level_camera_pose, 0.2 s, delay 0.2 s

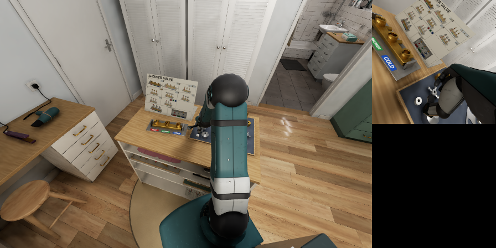R 79 698 644, 0 100 6, -5 -6 100, 16, tips 17 25 106, 17 68 107, 6 43 74. Base. Head -21 46. Camera 774, 0 71 70, 100 1 0
R520675411500600506495494600016t500500500i500500500m500500500 B500500500 E500500

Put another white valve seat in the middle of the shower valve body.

R520676411t500501500m500500499
